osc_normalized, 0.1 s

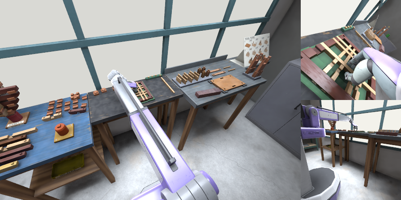R 802 -46 847, 0 -3 -100, 14 -99 3, 19, tips 15 31 122, 23 65 123, 6 65 123, -9 31 76, -18 32 69. Base. Camera 32 138 1487, 67 -30 -68, -41 -91 0

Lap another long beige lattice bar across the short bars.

[0.002, -0.001, 0.039, 0.000, 0.000, 0.000, 0.58, 0.000, 0.000, 0.000, 0.000, 0.000, 0.000, 0.000, 0.000, 0.000, 0.000, 0.000, 0.000, 0.000, 0.000, 0.000, 0.000, 0.000, 0.000]
